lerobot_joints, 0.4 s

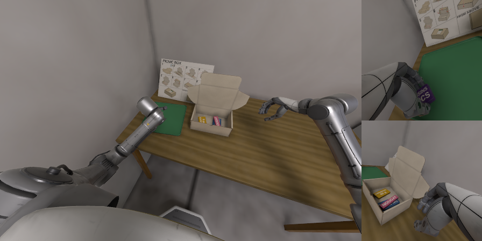R joints 31 46 -13 109 64 -72 15, 675 -261 1003, 4 30 -95, 88 44 17, 26, tips 15 29 134, 25 71 136, 6 72 136, -11 73 131. L joints 17 28 -18 114 0 -102 61, 589 356 868, 0 1 -100, -78 -63 0, 39, tips 14 -22 134, 24 -77 135, 6 -77 135, -12 -77 131. Torso joints 743. Base. Head 17 47. Camera 131 23 1441, 65 20 -74, 29 -96 0
{"right_j1.pos": 31.5, "right_j2.pos": 45.6, "right_j3.pos": -12.9, "right_j4.pos": 109.3, "right_j5.pos": 63.9, "right_j6.pos": -71.8, "right_j7.pos": 14.8, "right_grip.pos": 25, "right_thumb_x.pos": 15.1, "right_thumb_y.pos": 29.4, "right_thumb_z.pos": 133.9, "right_index_x.pos": 24.9, "right_index_y.pos": 71.5, "right_index_z.pos": 135.5, "right_middle_x.pos": 6.3, "right_middle_y.pos": 71.6, "right_middle_z.pos": 135.6, "right_ring_x.pos": -11.3, "right_ring_y.pos": 72.6, "right_ring_z.pos": 131.4, "left_j1.pos": 16.7, "left_j2.pos": 28.5, "left_j3.pos": -18.0, "left_j4.pos": 113.9, "left_j5.pos": -0.3, "left_j6.pos": -101.9, "left_j7.pos": 61.2, "left_grip.pos": 38, "left_thumb_x.pos": 13.8, "left_thumb_y.pos": -21.8, "left_thumb_z.pos": 134.3, "left_index_x.pos": 24.4, "left_index_y.pos": -77.1, "left_index_z.pos": 135.0, "left_middle_x.pos": 6.1, "left_middle_y.pos": -77.2, "left_middle_z.pos": 135.3, "left_ring_x.pos": -11.8, "left_ring_y.pos": -77.2, "left_ring_z.pos": 131.1, "t1.pos": 742.9, "forward.pos": 0.0, "left.pos": 0.0, "turn_left.pos": 0.0, "pan.pos": 16.9, "tilt.pos": 47.3}

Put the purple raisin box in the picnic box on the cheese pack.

{"right_j1.pos": 31.5, "right_j2.pos": 45.6, "right_j3.pos": -12.9, "right_j4.pos": 109.2, "right_j5.pos": 63.9, "right_j6.pos": -71.8, "right_j7.pos": 14.8, "right_grip.pos": 25, "right_thumb_x.pos": 15.3, "right_thumb_y.pos": 30.1, "right_thumb_z.pos": 133.3, "right_index_x.pos": 24.9, "right_index_y.pos": 71.4, "right_index_z.pos": 135.5, "right_middle_x.pos": 6.8, "right_middle_y.pos": 72.3, "right_middle_z.pos": 135.0, "right_ring_x.pos": -11.3, "right_ring_y.pos": 72.5, "right_ring_z.pos": 131.4, "left_j1.pos": 20.7, "left_j2.pos": 28.6, "left_j3.pos": -20.9, "left_j4.pos": 115.1, "left_j5.pos": 5.7, "left_j6.pos": -99.1, "left_j7.pos": 53.1, "left_grip.pos": 23, "left_thumb_x.pos": 13.8, "left_thumb_y.pos": -39.7, "left_thumb_z.pos": 130.9, "left_index_x.pos": 23.6, "left_index_y.pos": -67.7, "left_index_z.pos": 133.1, "left_middle_x.pos": 6.8, "left_middle_y.pos": -71.9, "left_middle_z.pos": 133.3, "left_ring_x.pos": -11.7, "left_ring_y.pos": -75.0, "left_ring_z.pos": 130.7, "t1.pos": 742.9, "forward.pos": 0.0, "left.pos": 0.0, "turn_left.pos": 0.0, "pan.pos": 16.8, "tilt.pos": 47.3}
